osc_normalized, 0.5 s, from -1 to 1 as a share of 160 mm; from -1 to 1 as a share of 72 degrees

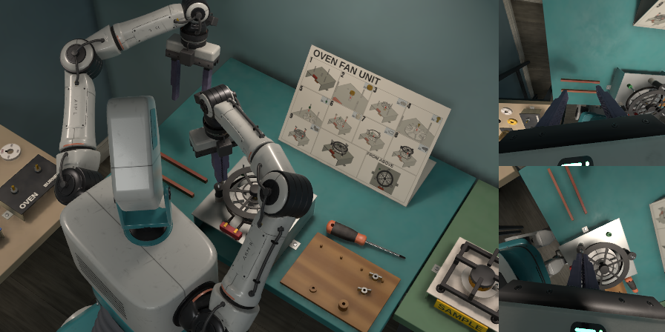R 338 77 1039, 0 -1 -100, 93 -37 0, 3. L 438 310 1057, -24 -11 -97, 42 -91 0, 70. Base. Camera -348 -733 2419, 43 45 -79, 73 -69 1

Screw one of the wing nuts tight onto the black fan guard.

[-0.007, 0.039, -0.078, 0.001, 0.000, -0.009, 1.00, 0.000, 0.000, 0.000, 0.000, 0.000, 0.000, -0.09, 0.000, 0.000, 0.000]
